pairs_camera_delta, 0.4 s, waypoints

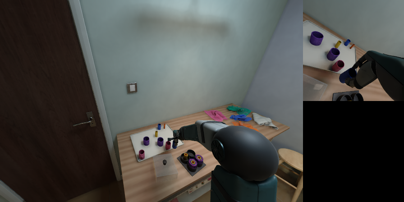R 176 305 752, 0 88 47, 3 -47 88, 17, tips 15 25 124, 15 68 125, 7 44 63. Base. Camera 1530, 0 -90 -44

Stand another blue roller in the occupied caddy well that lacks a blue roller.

position x=+80 y=+23 z=-39 rotation rx=-0.7 ry=+8.3 rz=+4.0 grip=-15 thumb thumb_x=+0 thumb_y=+9 thumb_z=-2 index index_x=+1 index_y=-10 index_z=-2 middle middle_x=+0 middle_y=+0 middle_z=+0 | base forward=+0 left=+0 turn_left=+0.0
